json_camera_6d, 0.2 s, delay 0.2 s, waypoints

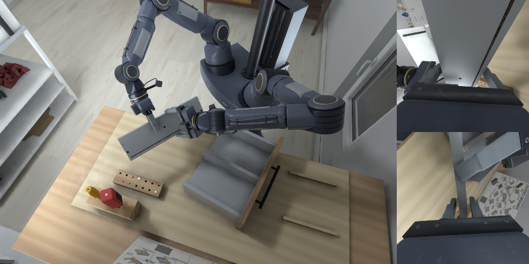R -168 -19 901, 37 84 39, 41 22 -88, 32. L -97 -36 919, -73 1 69, 37 84 39, 100. Base. Camera 988, -2 -51 -86
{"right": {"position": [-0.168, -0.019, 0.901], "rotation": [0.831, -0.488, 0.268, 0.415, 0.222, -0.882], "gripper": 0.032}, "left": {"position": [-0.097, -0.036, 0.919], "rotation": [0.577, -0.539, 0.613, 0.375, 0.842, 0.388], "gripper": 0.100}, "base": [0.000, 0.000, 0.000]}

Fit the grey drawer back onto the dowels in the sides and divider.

{"right": {"position": [-0.157, 0.005, 0.912], "rotation": [0.832, -0.486, 0.269, 0.414, 0.221, -0.883], "gripper": 0.032}, "left": {"position": [-0.097, -0.036, 0.918], "rotation": [0.576, -0.537, 0.617, 0.370, 0.844, 0.389], "gripper": 0.090}, "base": [0.000, 0.000, -0.001]}
